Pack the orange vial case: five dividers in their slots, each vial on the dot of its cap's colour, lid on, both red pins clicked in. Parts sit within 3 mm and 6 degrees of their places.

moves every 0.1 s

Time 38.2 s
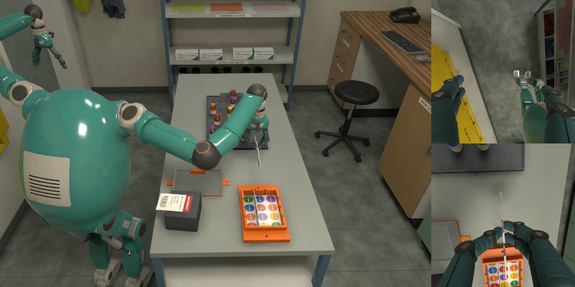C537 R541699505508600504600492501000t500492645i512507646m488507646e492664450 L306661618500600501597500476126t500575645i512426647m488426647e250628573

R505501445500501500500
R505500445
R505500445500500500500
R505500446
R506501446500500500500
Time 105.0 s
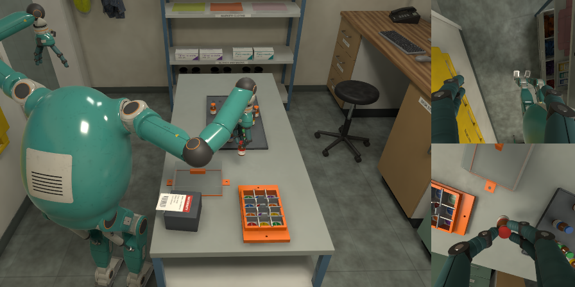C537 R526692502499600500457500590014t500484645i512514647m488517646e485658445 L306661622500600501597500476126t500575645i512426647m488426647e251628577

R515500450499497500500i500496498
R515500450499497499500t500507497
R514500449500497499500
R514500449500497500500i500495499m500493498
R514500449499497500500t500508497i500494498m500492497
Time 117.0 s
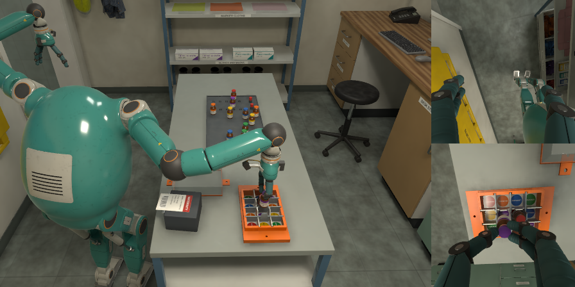C537 R541697442499600499499501600013t500485645i512515646m488515646e471660434 L306661622500600501597500476126t500575645i512426647m488426647e251628577

Rt500507497i500495498m500494498
R500501500
R500508500501500499500
R500516500t500508497m500493498
R500523499501500500500t500509496i500494498
R501526500501500500500m500492497
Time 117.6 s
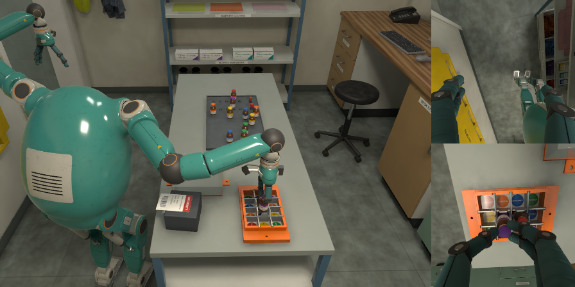C537 R541703441500600500499500600013t500485645i512515646m488516646e469664434 L306661622500600501597500476126t500575645i512426647m488426647e251628577

R501524500
R500519500t500509497i500493498m500491497
R500513500t500510496
R500508500t500511496i500492497
R500504500
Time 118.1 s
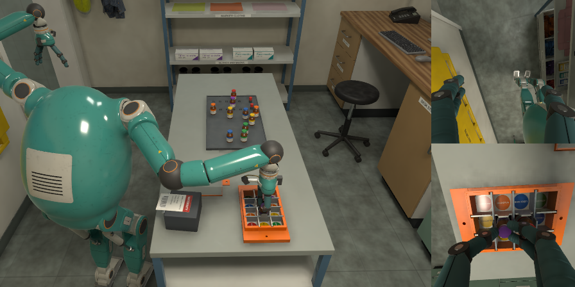C537 R541713441500600501499499600013t500485645i512515646m488515646e469669433 L306661622500600501597500476126t500575645i512426647m488426647e251628577

Rt500510497i500493498
hold
Rt500509496i500494498m500492497
Rt500507497i500496498m500494498
Rt500502499i500498499m500498499
Rt500499500i500501500m500501500
Rt500498500i500502500m500502500
Rt500497500i500503500m500503500
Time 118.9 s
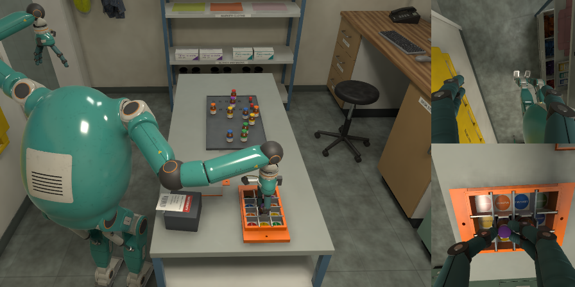C537 R541713441500600501499499600016t500483645i512516646m488517646e468669433 L306661622500600501597500476126t500575645i512426647m488426647e251628577

Rt500496500i500504500m500504500
Rt500495500i500505500m500505500
Rm500503500
hold
hold
hold
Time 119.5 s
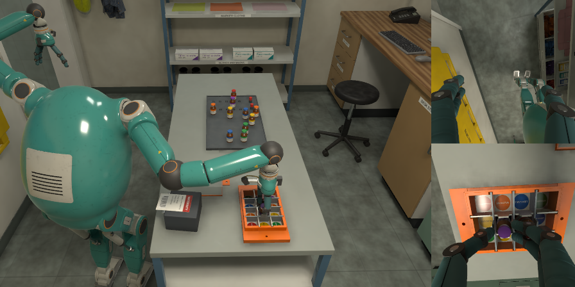C537 R541713441500600501499499600027t500477645i512522646m488522647e468669433 L306661622500600501597500476126t500575645i512426647m488426647e251628577

hold
R500498500
R500491500
R500483503
R499476515
R497474528
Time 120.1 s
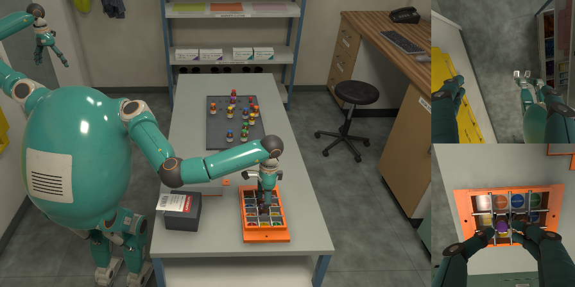C537 R541708443500600501499499600027t500477645i512522646m488522647e469666433 L306661622500600501597500476126t500575645i512426647m488426647e251628577

R497482541
R496492548
R496498552
R496500552
R496500553
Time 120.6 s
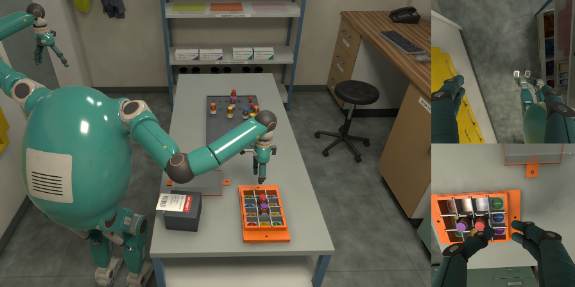C537 R539701469500600501499499600027t500477645i512522646m488522647e475665437 L306661622500600501597500476126t500575645i512426647m488426647e251628577

R495500552
R496500552
R496500552
R496500552
R496499552500500500500
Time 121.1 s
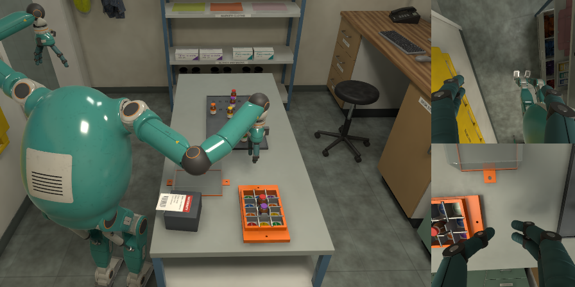C537 R537701497500600501499499600027t500477645i512522646m488522647e486665446 L306661622500600501597500476126t500575645i512426647m488426647e251628577

R496499552
R496500552
R496500552
R496500552
R495500553
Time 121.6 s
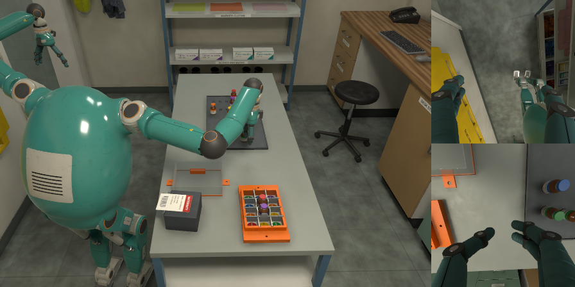C537 R535701526500600500499500600027t500477645i512522646m488522647e499661462 L306661622500600501597500476126t500575645i512426647m488426647e251628577

R495500552500499500500
R496502552e515481537
R496505549
R497510537
R498512524
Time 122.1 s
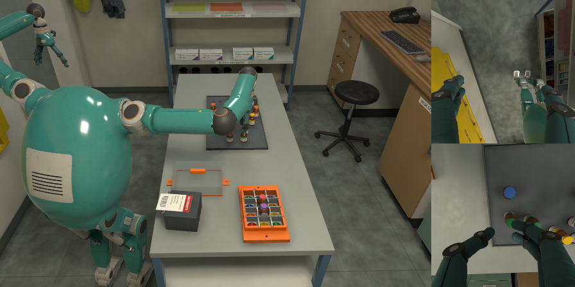C537 R532704551500600499498501600027t500477645i512522646m488522647e506652482 L306661622500600501597500476126t500575645i512426647m488426647e251628577

R500508511
hold
hold
hold
R500509500500501501500
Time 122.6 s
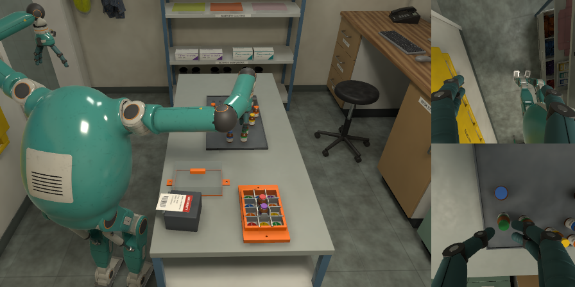C537 R532706554500600500498500600027t500477645i512522646m488522647e507652484 L306661622500600501597500476126t500575645i512426647m488426647e251628577

R500517500
R500517500
R500513500
R500507499
hold
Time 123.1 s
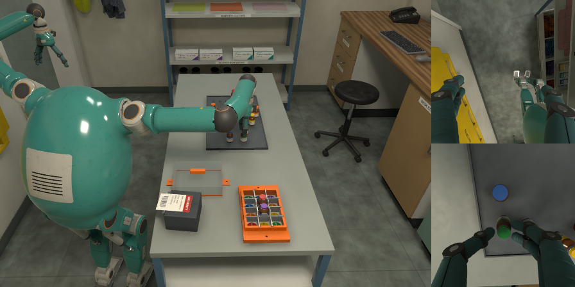C537 R532713554500600500499500600027t500477645i512522646m488522647e507652484 L306661622500600501597500476126t500575645i512426647m488426647e251628577

hold
R500500500
Rt500504500i500497500m500496500
Ri500496500m500495500
Rt500505500i500496500m500495500
Rt500504500i500496500m500495500
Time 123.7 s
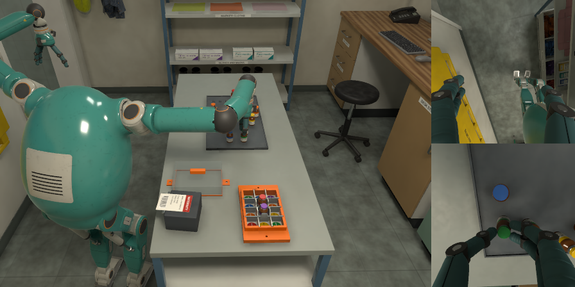C537 R532713554500600500499500600020t500481645i512519646m488518647e507652484 L306661622500600501597500476126t500575645i512426647m488426647e251628577

Rt500501500i500500501m500499500
Rt500504498i500497499m500496498
Rt500506497i500496498m500495498
Rt500505498i500497498m500496498
Ri500498499m500495499
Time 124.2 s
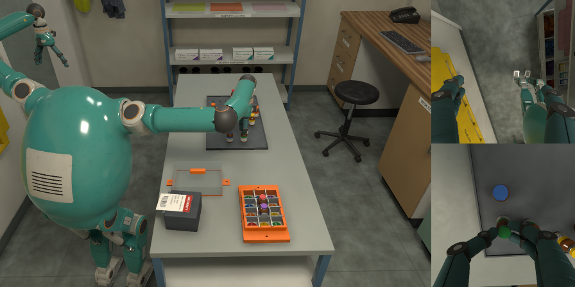C537 R532713554500600500499500600015t500484644i512515645m488516646e507652484 L306661622500600501597500476126t500575645i512426647m488426647e251628577

Rt500505499i500497500m500494499
Rt500506498i500496499m500493498
Rt500507498
Ri500496499m500492498
R500499500t500507498
R500491500
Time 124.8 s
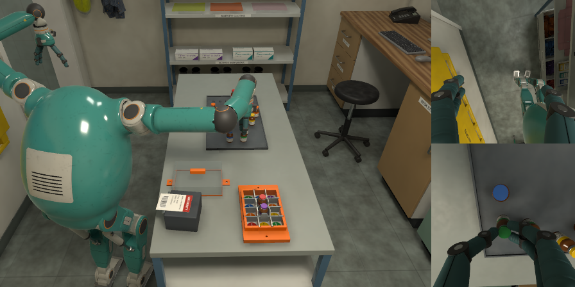C537 R532713554500600500499500600014t500484645i512515646m488516647e507652484 L306661622500600501597500476126t500575645i512426647m488426647e251628577

R500481500t500508498i500496499m500492497
R500468499
R500459495
R499463480t500507497m500493497e497503488
R499474464e493508474
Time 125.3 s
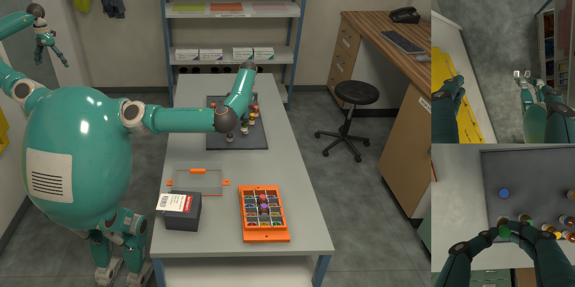C537 R532698552500600501499499600013t500484645i512515646m488516647e506653482 L306661622500600501597500476126t500575645i512426647m488426647e251628577

R499486452e488506464
R499495449m500492497e484507460
R499500448t500508497i500495498m500491497e482510461
R499500449t500506498i500497499m500493498e479504462
R499500449e477500464
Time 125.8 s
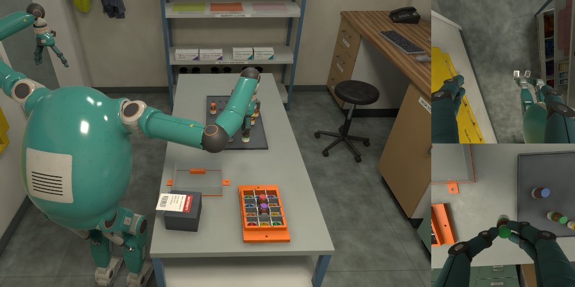C537 R532693524500600501499499600013t500484645i512515646m488516647e497657461 L306661622500600501597500476126t500575645i512426647m488426647e251628577

R499500448
R499500448499500500500
R499501449
R499501449
R499500448
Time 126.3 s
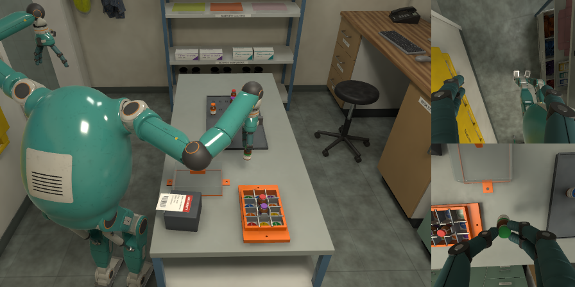C537 R531693496500600500499500600014t500484645i512515646m488516647e484661444 L306661622500600501597500476126t500575645i512426647m488426647e251628577

R498500448
R498501449
R499502449
R499505452
R499510464
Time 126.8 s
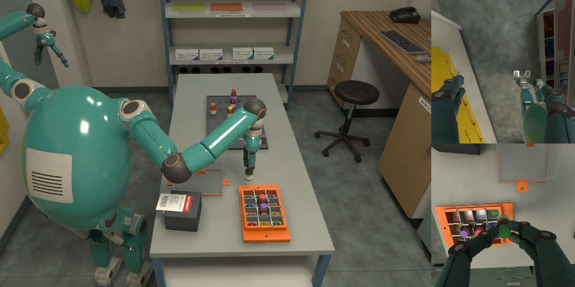C537 R530694468499600500499500600014t500484645i512515646m488516647e471664434 L306661622500600501597500476126t500575645i512426647m488426647e251628577

R500513479
R500510491
R500504498499500500500
hold
hold
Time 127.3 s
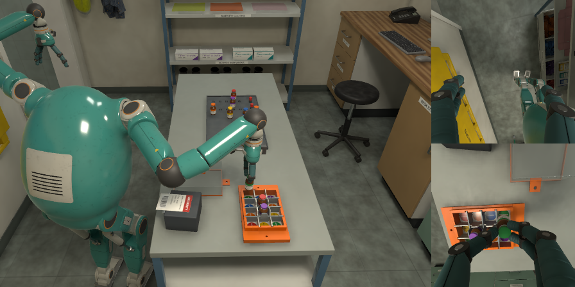C537 R530698463499600499499501600014t500484645i512515646m488516647e468666433 L306661622500600501597500476126t500575645i512426647m488426647e251628577

R501507500501500499500
R501516500502499499500
R500523499502499499500
R500525500501500499500
R500523500
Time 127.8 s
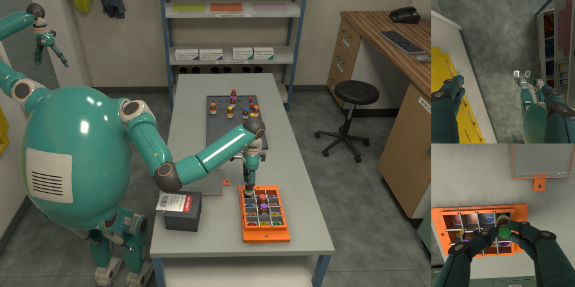C537 R530706462501600501498499600014t500484645i512515646m488516647e465671432 L306661622500600501597500476126t500575645i512426647m488426647e251628577

R500518500
R500513500
R500508500
R500504500
hold
